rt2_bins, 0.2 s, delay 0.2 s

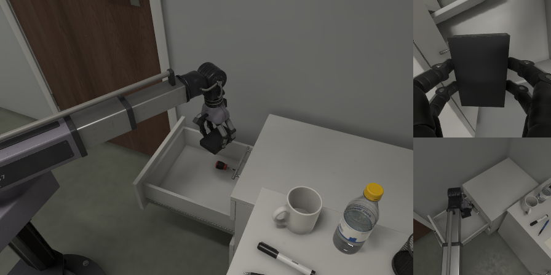R 478 623 647, 7 -2 -100, -94 34 -7, 66, tips 18 -43 147, 18 39 147, -18 40 146, -18 -42 147. Camera 811 -127 1485, -31 63 -71, 91 41 -4

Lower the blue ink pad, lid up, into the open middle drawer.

0 96 132 128 128 127 150 151 128 128 128 128 128 128 128 128 128 128 128 128
